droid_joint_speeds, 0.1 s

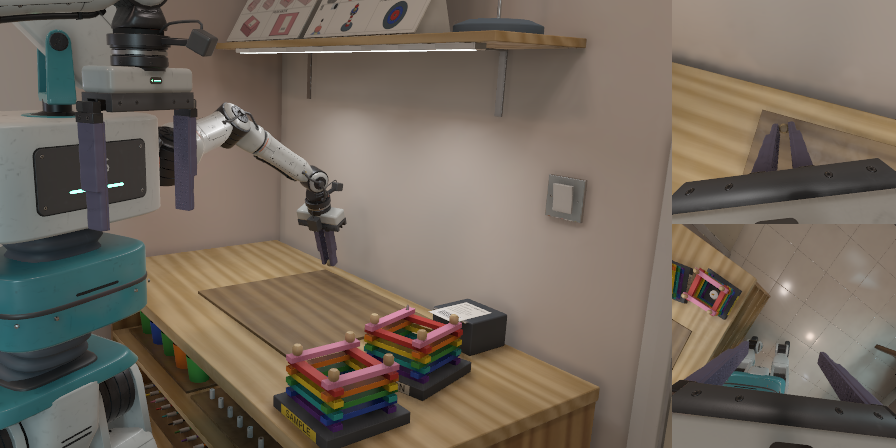R joints 137 31 -100 101 -47 98 -110, 356 -109 406, 0 0 -100, 0 -100 0, 128. L joints 62 110 -111 57 -62 40 28, 58 876 56, 1 35 -94, 100 -5 0, 17. Torso joints 385. Base. Camera 925 -667 572, -47 85 -23, 87 49 3

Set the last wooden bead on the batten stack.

[0.01, -0.01, 0.01, -0.02, 0.01, 0.02, 0.00, 0.00, -0.68, 0.34, 0.90, 1.00, -0.73, 0.10, 1.07, 1.00, -0.007, 0.000, 0.000, 0.00]
